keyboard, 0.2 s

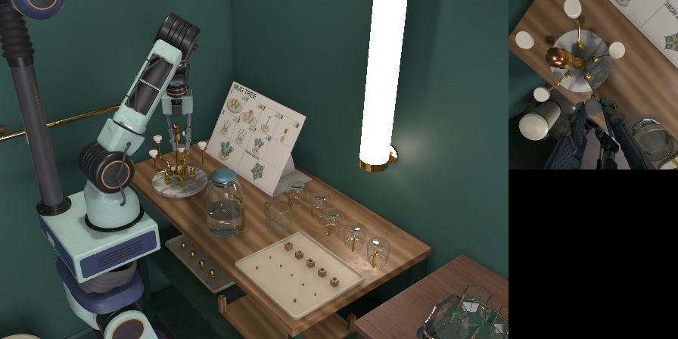R -259 884 1688, -1 100 3, 100 1 7, 28. Base. Camera 1894, -1 51 86, 100 2 0

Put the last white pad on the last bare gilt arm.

> a1 f17 w1 x10
